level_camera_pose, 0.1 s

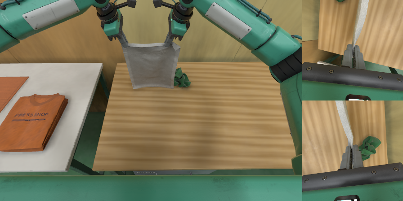R 71 304 553, -26 93 27, 0 -28 96, 4. L -113 305 551, 25 93 27, 1 27 -96, 5. Base. Head 0 52. Camera 1475, 0 79 61, 100 0 0
R518576388474593527500472596004 L472576388525593527501527404005 B500500500 E500500

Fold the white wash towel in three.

R518575389474593527500472596000 L472575389525593527501528404004
